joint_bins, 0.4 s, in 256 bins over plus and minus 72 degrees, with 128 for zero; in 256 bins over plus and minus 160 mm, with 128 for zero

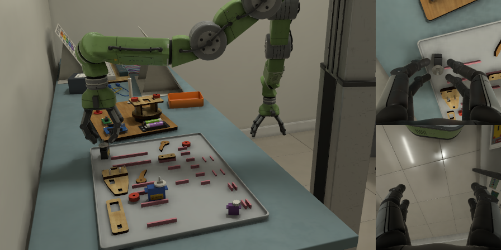R joints 92 -15 28 43 162 66 62, 71 -458 601, 0 0 -100, 99 13 0, 126, tips 18 -74 147, 18 74 147, -18 74 147, -18 -74 147. L joints 7 46 -5 53 142 116 140, 644 270 889, 0 0 -100, -100 -10 0, 32, tips 18 24 146, 18 -24 146, -18 -23 147, -18 24 147. Torso joints 786. Base. Camera 314 1284 1314, 8 -93 -36, -100 -7 -3

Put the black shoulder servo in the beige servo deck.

128 128 128 128 128 128 128 255 128 128 128 128 128 128 128 128 128 128 128 128 128 131 125 121 134 117 134 64 128 128 128 128 128 128 128 128 128 128 128 128 128 128 128 128
